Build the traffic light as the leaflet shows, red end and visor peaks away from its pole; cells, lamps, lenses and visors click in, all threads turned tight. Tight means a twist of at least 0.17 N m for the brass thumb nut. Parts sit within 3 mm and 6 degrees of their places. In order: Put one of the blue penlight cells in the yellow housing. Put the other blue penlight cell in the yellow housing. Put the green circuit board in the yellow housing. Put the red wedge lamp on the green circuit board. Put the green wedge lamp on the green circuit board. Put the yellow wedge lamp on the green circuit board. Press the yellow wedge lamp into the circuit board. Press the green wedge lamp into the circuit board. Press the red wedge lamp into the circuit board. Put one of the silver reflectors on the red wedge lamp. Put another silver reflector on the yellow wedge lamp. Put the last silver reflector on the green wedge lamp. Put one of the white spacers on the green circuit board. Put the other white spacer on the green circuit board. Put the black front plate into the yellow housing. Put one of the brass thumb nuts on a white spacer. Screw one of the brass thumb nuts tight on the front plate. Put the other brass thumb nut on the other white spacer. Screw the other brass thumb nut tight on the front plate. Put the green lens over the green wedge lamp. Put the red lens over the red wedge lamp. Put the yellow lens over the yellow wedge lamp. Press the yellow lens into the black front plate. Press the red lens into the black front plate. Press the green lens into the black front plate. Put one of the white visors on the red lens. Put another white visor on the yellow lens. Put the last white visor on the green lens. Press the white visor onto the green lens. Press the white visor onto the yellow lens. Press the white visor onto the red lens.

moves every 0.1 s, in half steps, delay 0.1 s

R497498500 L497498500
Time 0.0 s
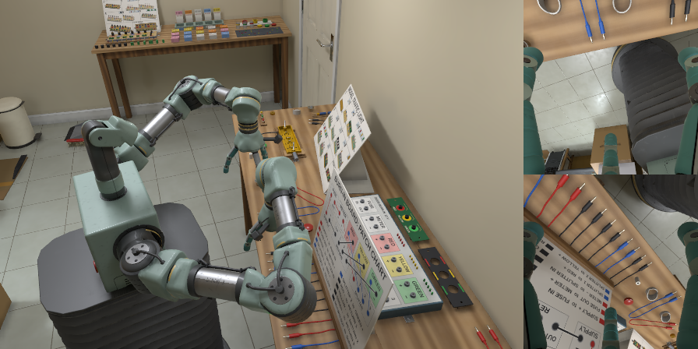C536 R505703447499600500456500590142t500418647i571541647m429541647e507670382 L486696528500600500544500410142t500582647i571459647m429459647e436649576

R497492500 L497494500
R497482500e500484503 L497482500e503486500
R497464500e500468503 L497464500e503468500
R496444502e502448504 L497444500e501450498
R496430502e501436506 L497430500e500438497
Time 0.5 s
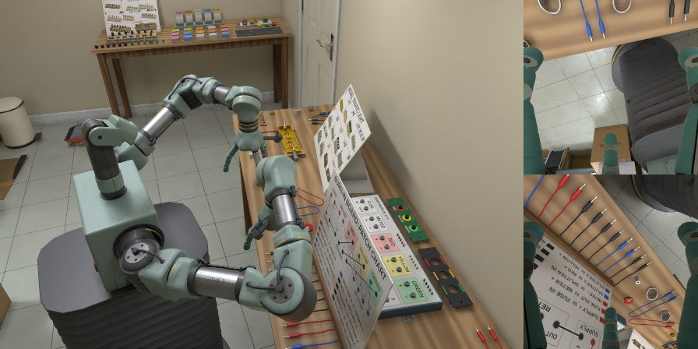C536 R505701447499600500456500590142t500418647i571541647m429541647e507668382 L486694528500600500544500410142t500582647i571459647m429459647e436647576

R496428502e501434506 L496428502e500436497
R497432500e500436503 L496432502e501438498
R497434500e500438503 L497434500e501438498
R497436500e500440503 L497438500e503442500
